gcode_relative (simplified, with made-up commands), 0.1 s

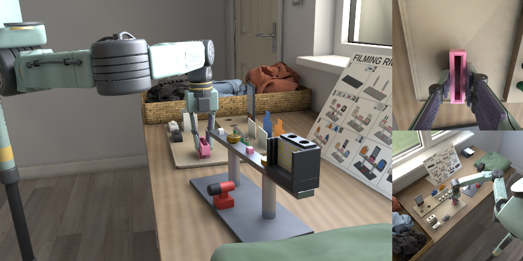R 658 27 45, 0 0 -100, 100 -4 0, 21. Base. Camera 464 -927 376, 17 94 -29, 98 -19 -5

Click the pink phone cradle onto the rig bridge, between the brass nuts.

G91 G1 X0.0 Y0.0 Z4.2 A0.0 B0.0 C0.0 S10.6
